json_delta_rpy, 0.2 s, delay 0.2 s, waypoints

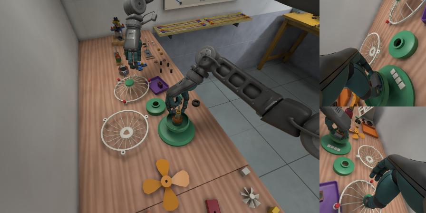R 468 -300 172, 0 0 -100, 52 86 0, 49, tips 15 16 124, 24 80 125, 6 79 125, -10 40 66. L 384 -33 94, 11 38 -92, -96 27 0, 20, tips 13 -23 124, 14 -71 125, 7 -45 63, -10 -43 55. Base. Camera 568 296 560, -21 -61 -76, -94 34 -1

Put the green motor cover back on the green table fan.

{"right": {"position": {"x": -25.0, "y": 84.2, "z": -55.9}, "rotation": {"roll": -0.2, "pitch": -0.2, "yaw": -11.4}, "grip": 0.52, "thumb": {"thumb_x": 0.0, "thumb_y": -1.3, "thumb_z": 0.3}, "index": {"index_x": 0.0, "index_y": -1.1, "index_z": -0.3}, "middle": {"middle_x": -0.4, "middle_y": 0.4, "middle_z": 0.1}, "ring": {"ring_x": 0.0, "ring_y": 0.2, "ring_z": 1.1}}, "left": {"position": {"x": -0.4, "y": 0.1, "z": 29.1}, "grip": 0.28, "thumb": {"thumb_x": 1.2, "thumb_y": 4.9, "thumb_z": 0.0}, "index": {"index_x": 0.0, "index_y": -5.0, "index_z": 0.0}, "middle": {"middle_x": -1.0, "middle_y": 1.8, "middle_z": 8.9}, "ring": {"ring_x": 0.0, "ring_y": 2.0, "ring_z": 7.3}}, "base": {"forward": -0.5, "left": 0.0, "turn_left": 0.0}}
